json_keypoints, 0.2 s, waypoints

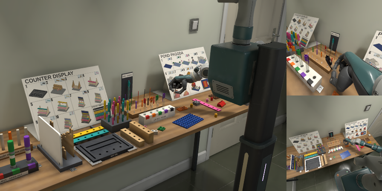R 521 -119 110, 6 51 -86, 94 26 23, 1, tips 17 34 106, 19 56 108, 7 44 64, -10 43 57, -22 42 52. Base. Camera -709 1152 785, 71 -60 -37, -64 -77 4
{"arm": {"points": [513.6, -180.6, 212.3, 511.5, -121.7, 107.3, 531.0, -116.3, 111.9], "thumb": [17.3, 34.5, 106.1], "index": [18.9, 56.0, 107.9], "middle": [6.7, 44.4, 63.8], "ring": [-10.2, 42.8, 56.7], "little": [-22.2, 41.9, 51.9]}, "base": [0.0, 0.0, 0.000]}

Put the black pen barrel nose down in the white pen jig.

{"arm": {"points": [509.0, -183.6, 210.4, 507.4, -112.9, 112.9, 526.8, -110.0, 116.8], "thumb": [17.6, 37.6, 104.8], "index": [19.5, 51.7, 105.3], "middle": [6.7, 44.4, 63.9], "ring": [-10.4, 42.1, 56.5], "little": [-21.1, 41.0, 51.6]}}
